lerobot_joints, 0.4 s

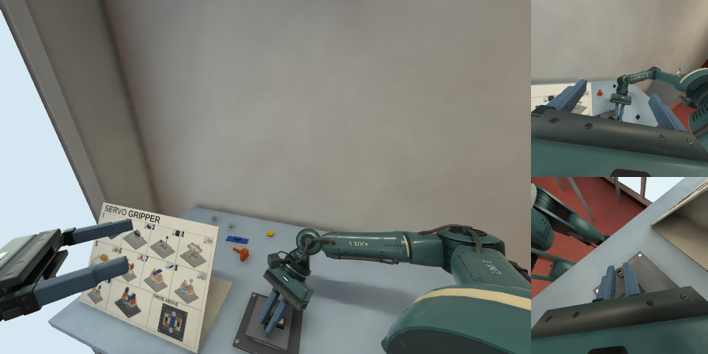R joints 49 69 -69 116 -67 61 -74, 329 -168 887, -18 69 -70, 97 25 0, 15. L joints 37 38 -20 121 -70 57 -25, 400 49 1164, 9 -99 -7, -99 -9 12, 110. Torso joints 396. Base. Camera 111 -44 1361, 81 -44 -39, -48 -88 0
{"right_j1.pos": 48.6, "right_j2.pos": 69.1, "right_j3.pos": -69.1, "right_j4.pos": 116.4, "right_j5.pos": -66.8, "right_j6.pos": 60.7, "right_j7.pos": -73.9, "right_grip.pos": 13, "left_j1.pos": 37.1, "left_j2.pos": 37.6, "left_j3.pos": -19.9, "left_j4.pos": 121.4, "left_j5.pos": -70.5, "left_j6.pos": 57.3, "left_j7.pos": -25.3, "left_grip.pos": 100, "t1.pos": 396.3, "forward.pos": 0.0, "left.pos": 0.0, "turn_left.pos": 0.0}

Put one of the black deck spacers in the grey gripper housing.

{"right_j1.pos": 47.8, "right_j2.pos": 68.8, "right_j3.pos": -69.5, "right_j4.pos": 115.8, "right_j5.pos": -67.3, "right_j6.pos": 60.0, "right_j7.pos": -74.7, "right_grip.pos": 0, "left_j1.pos": 37.1, "left_j2.pos": 37.6, "left_j3.pos": -19.9, "left_j4.pos": 121.5, "left_j5.pos": -70.5, "left_j6.pos": 57.3, "left_j7.pos": -25.3, "left_grip.pos": 100, "t1.pos": 396.3, "forward.pos": 0.1, "left.pos": 0.2, "turn_left.pos": 0.0}
